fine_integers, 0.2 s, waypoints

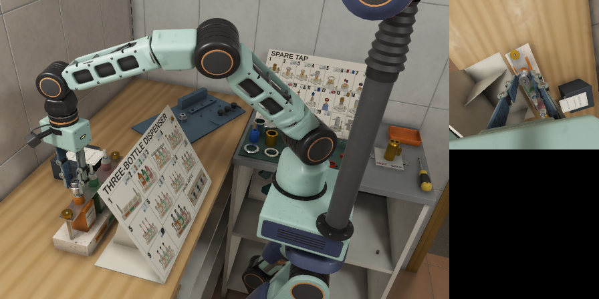R 561 249 1038, 0 0 -100, 100 -9 0, 34. Base. Camera -11 902 1722, 23 -79 -57, -95 -32 7
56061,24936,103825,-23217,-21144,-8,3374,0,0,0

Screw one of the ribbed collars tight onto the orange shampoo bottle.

55961,24943,103525,-23242,-21164,47,2416,7,-9,2
